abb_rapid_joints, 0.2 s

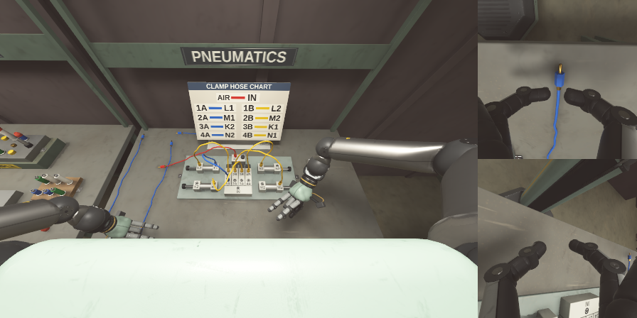R joints 71 51 -110 100 -66 29 21, 282 -202 147, -61 40 -68, -19 75 63, 29, tips 0 -24 144, 23 102 129, 0 23 146, -23 103 129. L joints 63 89 -119 113 -37 -16 10, 231 460 61, -2 -5 -100, 8 100 -5, 15, tips 0 17 129, 23 -103 129, 0 -16 130, -23 -103 129. Torso joints 925. Base. Head 0 57. Camera 124 1 818, 54 0 -84, 0 -100 0
T_ROB_R: MoveAbsJ [71.5,50.8,-110.3,100.3,-65.7,29.2,20.5], vmax, fine, tool0;
T_ROB_R: g_MoveTo 28.8;
T_ROB_R: Set_thumb [0.0,-23.8,144.5];
T_ROB_R: Set_index [23.0,102.3,129.1];
T_ROB_R: Set_middle [0.0,22.7,146.1];
T_ROB_R: Set_ring [-23.0,102.6,129.2];
T_ROB_L: MoveAbsJ [62.7,89.2,-118.9,113.3,-36.7,-16.4,9.8], vmax, fine, tool0;
T_ROB_L: g_MoveTo 15.2;
T_ROB_L: Set_thumb [0.0,17.2,129.0];
T_ROB_L: Set_index [23.0,-102.8,128.9];
T_ROB_L: Set_middle [0.0,-15.7,130.4];
T_ROB_L: Set_ring [-23.0,-102.7,129.1];
Set_torso [925.1];
Set_base [0.0,0.0,0.0];
Set_head [0.0,57.2];

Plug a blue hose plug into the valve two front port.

T_ROB_R: MoveAbsJ [69.3,42.8,-110.8,95.3,-67.1,35.7,34.7], vmax, fine, tool0;
T_ROB_R: g_MoveTo 28.9;
T_ROB_R: Set_thumb [0.0,-24.8,144.6];
T_ROB_R: Set_index [23.0,102.4,129.0];
T_ROB_R: Set_middle [0.0,22.7,145.5];
T_ROB_R: Set_ring [-23.0,103.1,129.0];
T_ROB_L: Set_thumb [0.0,16.8,129.2];
T_ROB_L: Set_middle [0.0,-15.9,130.3];
T_ROB_L: Set_ring [-23.0,-102.8,129.4];
Set_base [0.1,0.0,0.0];
